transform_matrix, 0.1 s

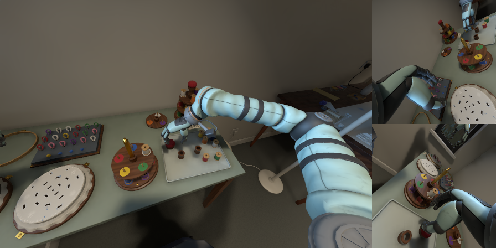R 479 -116 144, 0 0 -100, 30 95 0, 40, tips 13 13 104, 20 66 105, 6 66 105. L 466 294 272, 0 -1 -100, -82 57 0, 39, tips 12 -13 104, 20 -65 105, 5 -65 105. Base. Head -20 31. Camera 211 -30 519, 64 -29 -71, -33 -94 9
right matrix: -0.954 0.299 0.002 0.479 0.299 0.954 0.005 -0.116 0.000 0.005 -1.000 0.144; gripper: 0.040; thumb: 0.013 0.013 0.104; index: 0.020 0.066 0.105; middle: 0.006 0.066 0.105
left matrix: -0.570 -0.821 -0.001 0.466 -0.821 0.570 -0.009 0.294 0.007 -0.005 -1.000 0.272; gripper: 0.039; thumb: 0.012 -0.013 0.104; index: 0.020 -0.065 0.105; middle: 0.005 -0.065 0.105
base: 0.000 0.000 0.000
head: -0.346 0.546

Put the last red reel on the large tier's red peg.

right matrix: -0.989 0.146 0.000 0.466 0.146 0.989 0.001 -0.156 0.000 0.001 -1.000 0.125; gripper: 0.041
left matrix: -0.570 -0.822 -0.001 0.466 -0.822 0.570 -0.008 0.295 0.007 -0.004 -1.000 0.272; thumb: 0.013 -0.014 0.104; index: 0.020 -0.066 0.105
